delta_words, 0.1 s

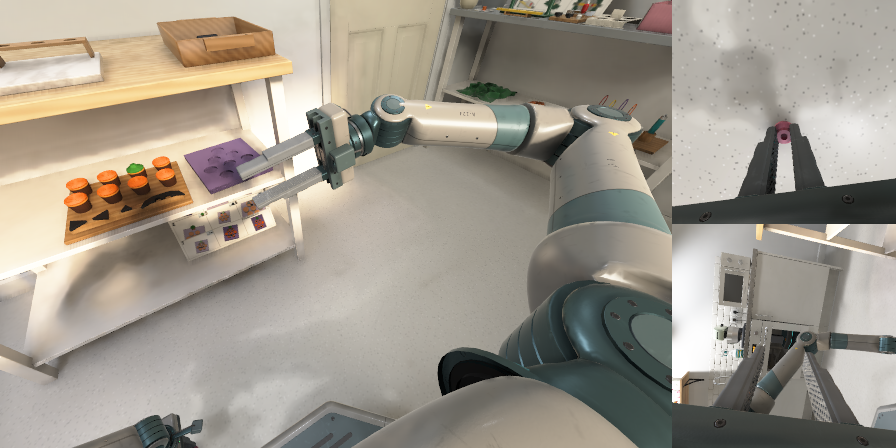R -125 244 329, -85 17 -50, 15 98 9, 50. L -428 1027 79, 0 100 0, 51 0 -86, 16. Base. Camera 1061, 0 70 71, 100 0 0

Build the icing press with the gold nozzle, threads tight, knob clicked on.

R right 0 L up 53 tipaway 1 tipright 1 close 4 B500500500
